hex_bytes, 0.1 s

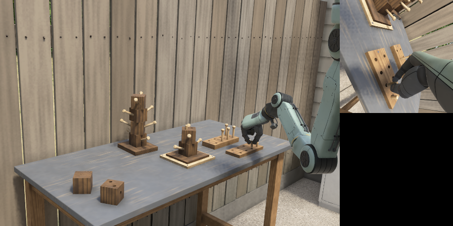R 400 516 1596, 18 91 38, -90 0 43, 0, tips 19 44 148, 22 68 150, 8 52 82, -13 49 73. Camera 569, 1 24 97, 100 -4 0

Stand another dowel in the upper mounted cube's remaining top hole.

8388837227E08037EDFFF8017F38068008008008008007EF8008077F4
